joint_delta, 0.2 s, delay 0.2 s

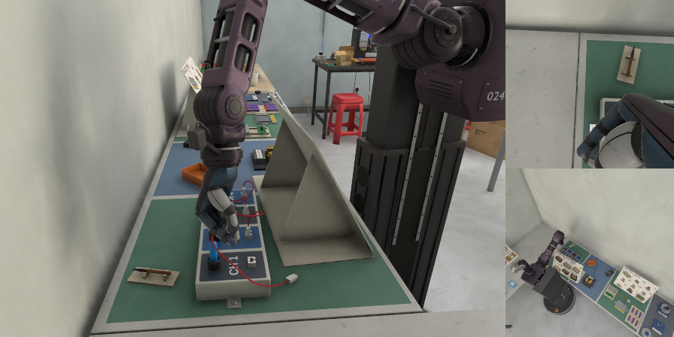R joints 18 122 -85 103 152 -18 78, 206 -556 143, 65 35 -68, -43 -57 -70, 0, tips 7 40 101, 15 38 103, 6 38 53, -9 36 47, -18 35 43. Torso joints 689. Base. Camera 638 -637 460, -88 23 -41, 25 97 0

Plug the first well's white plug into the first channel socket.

R515501503479482420560500t507508497i501493497m500500500r500500500l500500500
